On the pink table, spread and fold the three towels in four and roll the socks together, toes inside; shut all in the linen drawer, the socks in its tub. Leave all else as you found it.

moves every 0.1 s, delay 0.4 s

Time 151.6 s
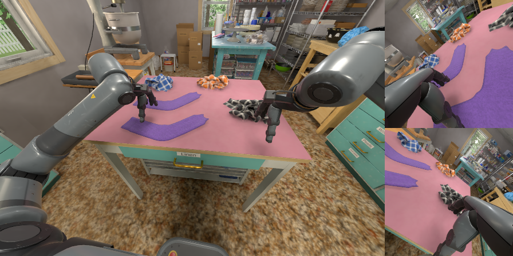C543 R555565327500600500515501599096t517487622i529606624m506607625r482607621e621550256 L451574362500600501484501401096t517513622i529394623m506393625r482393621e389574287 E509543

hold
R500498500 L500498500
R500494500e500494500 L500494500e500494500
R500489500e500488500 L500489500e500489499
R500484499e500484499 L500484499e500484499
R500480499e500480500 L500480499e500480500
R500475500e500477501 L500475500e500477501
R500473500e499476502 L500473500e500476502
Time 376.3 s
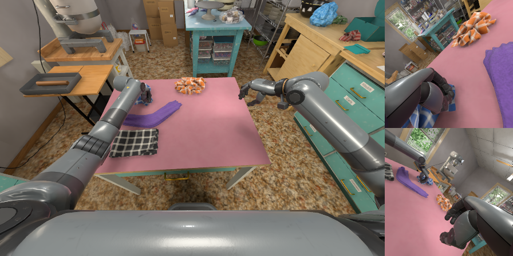C554 R557594361480595524438469572030t517524624i526570625m506570625r485570621e617578254 L426637406500600498479498402000t516454620i524446623m506445622r487445621e418589295 E500554

Lt501495500i500504500m500504501
L499506499m500504500
Lt501493498m500501500
Lt503480492i499512495m500504497
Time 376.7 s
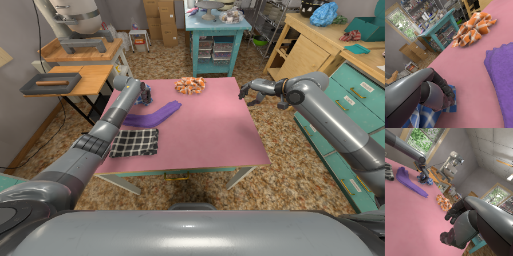C554 R557594361480595524438469572030t517524624i526570625m506570625r485570621e617578254 L426637407500600498479498402000t516459624i524449625m506448624r487452621e418589295 E500554

Lt505468485i498519492m500508496
Lt506464481i498522489m500509495
hold
L499505499
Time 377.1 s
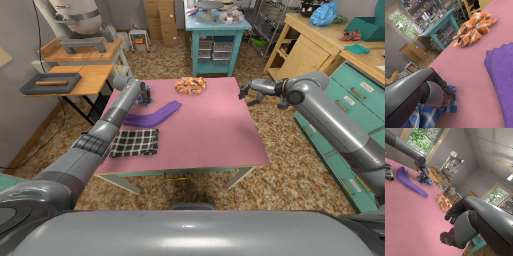C554 R557594361480595524438469572030t517524624i526570625m506570625r485570621e617578254 L426637407500600498479498402000t516456624i524450625m506450624r487452621e418589295 E500554

L500502498
L500499498m500510495
L500494498
L501488497
L502484497
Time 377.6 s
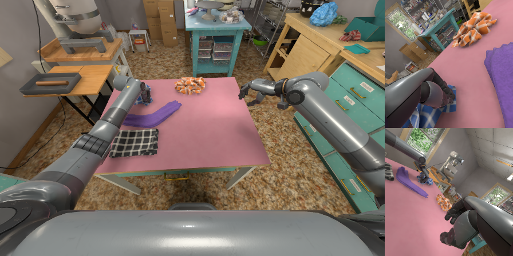C554 R557594361480595524438469572030t517524624i526570625m506570625r485570621e617578254 L426637407500600498479498402000t515454623i524450625m506450624r487452621e418589295 E500554

L502483497
L501485498
L501488499t502504500i500499500m500500499r500496500
L502491499i500498500m500499500
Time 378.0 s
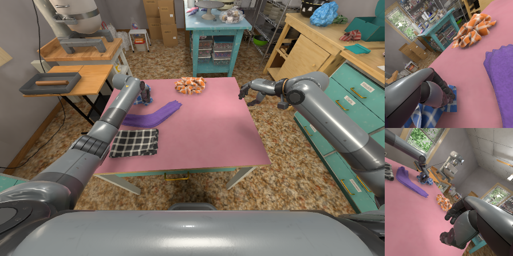C555 R557594361480595524438469572030t517524624i526570625m506570625r485570621e617578253 L426634405500600498480498402000t514454623i524450625m506449625r487452621e416589294 E500554

L501494499
L500497499t501492497i500505498m500502500
Lt501493497i500504498m500501499
L500500500t501497499i500502499m500501500
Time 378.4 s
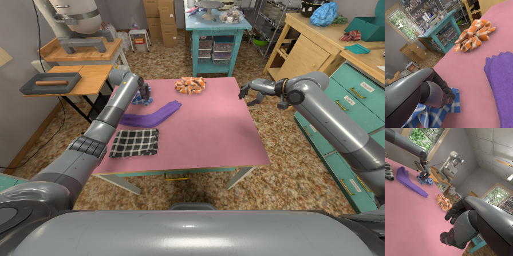C555 R557594361480595524438469572030t517524624i526570625m506570625r485570621e617578253 L427627404500600498480498402000t515457624i524448625m506449624r487450621e415589294 E500554

Lt501498499m500501500
Lm500501500
L500500500500498500500m500500499
L499500500500496500500i500501500m500499500
L498500500501495500500t500500499i500499500m500498500r500498500
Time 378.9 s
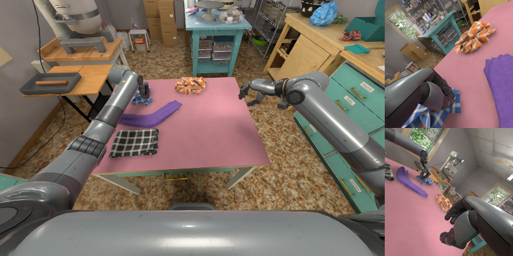C555 R557594361480595524438469572030t517524624i526570625m506570625r485570621e617578253 L427626404500600498480497402000t516458623i524448625m506449625r487448621e415589294 E500554

L497500501501493500500t500504500i500496500m500496501r500496500
L497501501501492500500t500510500i501491500m500492500r499492500
L497501501501491500500t500507500i500495500m500495500r500496500
L497501501501491501500t500508500i501493500m500493500r499493500
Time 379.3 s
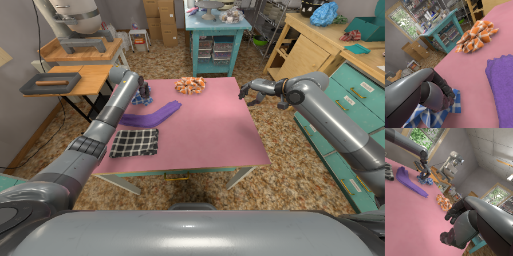C555 R557594361480595524438469572030t517524624i526570625m506570625r485570621e617578253 L427626404500600498484498401000t516458623i524447625m506448624r487448621e415589293 E500554

L496501501501491501500r500496500
L496502502501491500500t501506501i501494500m500494500r499493500
L495502503501491500500r500496500
L494503503501491500500t501507501i501493500m500493500r499493500
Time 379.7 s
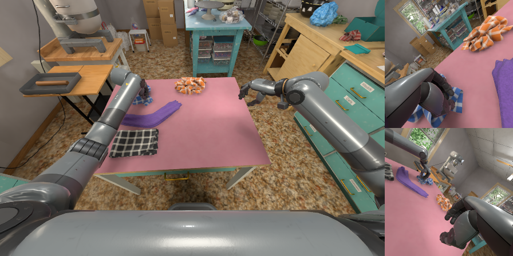C555 R557594361480595524438469572030t517524624i526570625m506570625r485570621e617578253 L425627405500600499498499400009t516466622i525440625m506441625r486441621e416591293 E500554

L494505503501492500500t501503500i500498500m500497500r500497500
L494506504501494501500t500507500i501494500m500493500r499493500
L493507505500497501500
L494508504500499500500
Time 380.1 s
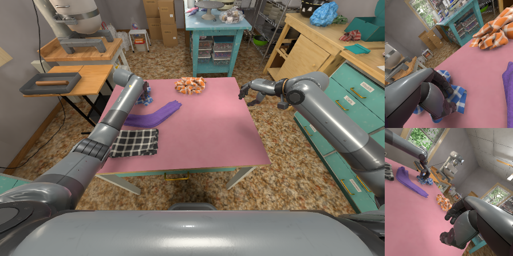C555 R557594361480595524438469572030t517524624i526570625m506570625r485570621e617578253 L423628406500600501512501401023t517473623i525433625m506434625r486434621e418591293 E500554

L496507503
L498505502
L499503502
L499502501
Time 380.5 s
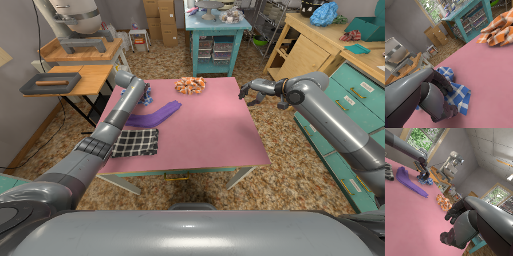C555 R557594361480595524438469572030t517524624i526570625m506570625r485570621e617578253 L420631408500600501518501402035t516479623i526428625m506427625r485427621e419590294 E500554

hold
hold
L500501499
L500505499
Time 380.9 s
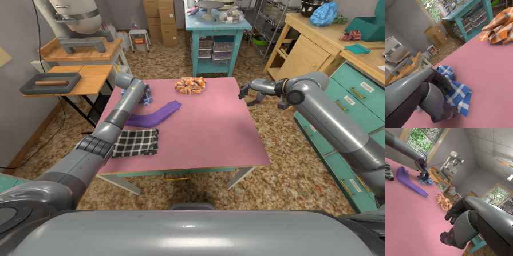C555 R557594361480595524438469572030t517524624i526570625m506570625r485570621e617578253 L420633409500600501518501402036t516479623i526427625m506427625r485427621e419590295 E500554

L500508500
L500509500
L500509500
L500508500
L500507500
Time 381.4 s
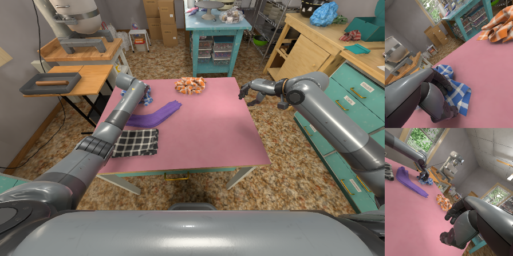C554 R557594361480595524438469572030t517524624i526570625m506570625r485570621e617578253 L420635409500600501518501402036t516479623i526427625m506427625r485427621e420590294 E500554

L500507500
Li500499500
Lt501499500
L500506499
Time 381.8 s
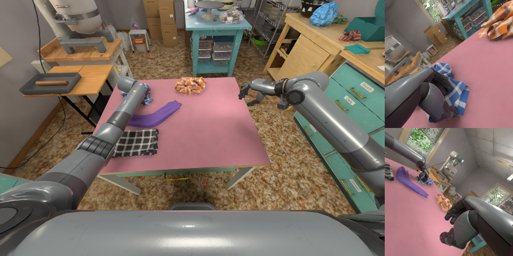C554 R557594361480595524438469572030t517524624i526570625m506570625r485570621e617578254 L419637409499600502518502402036t516480623i526428625m506427624r485427621e420591295 E500554

hold
hold
L500505500
hold
Lm500499500
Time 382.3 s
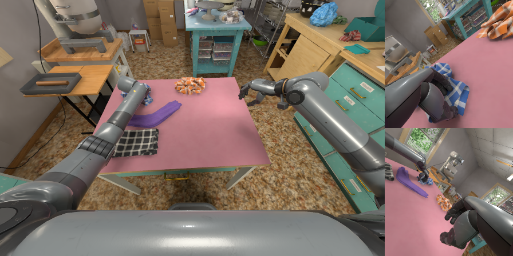C554 R557594361480595524438469572030t517524624i526570625m506570625r485570621e617578254 L420637409499600502518502402036t516480623i526427624m506427624r485427621e420591295 E500554

hold
Lt502499501
Li500499501m500499501
Lt501496500i500502500m500502500r500502500
Lt501492499i500504500r501506500
Lt502482496i499509498m500505499
L500505499t502478494i499512497m500506498r500504500
Lt502480494i499513497m500507498r500503500
Lt501490497r500503500
Lt500498500i500504499m500504500r500504500
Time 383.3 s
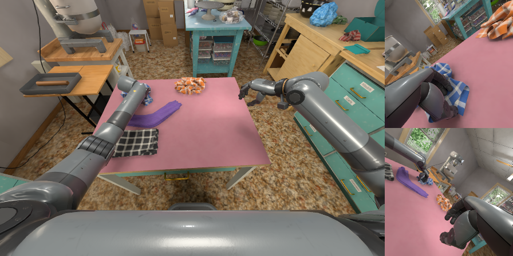C554 R557594361480595524438469572030t517524624i526570625m506570625r485570621e617578254 L420637409500600502518502402032t517477624i526429625m506428624r485431621e421591295 E500554

L499504499t499504502i500500501m500502501r500504500
Lt499506503i500499501m500500501
Lt499507503i500498501r500503500
L499505499t499506502m500500501
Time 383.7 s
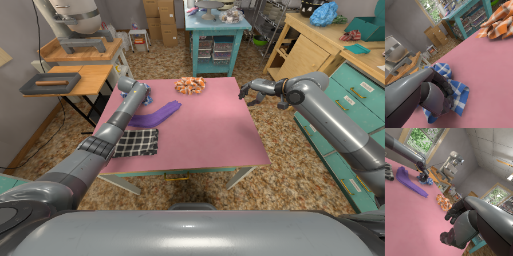C554 R557594361480595524438469572030t517524624i526570625m506570625r485570621e617578253 L420638409500600502518502402002t519456618i525440622m506435622r486435621e421591294 E500554

L499506499t500505501i500497501m500500501r500500499
Lt499507502i500497502m500500502r500497500
Lt500503501i500496501m500498501r500500501
L499506498t500496499i500499500m500499500r500501500
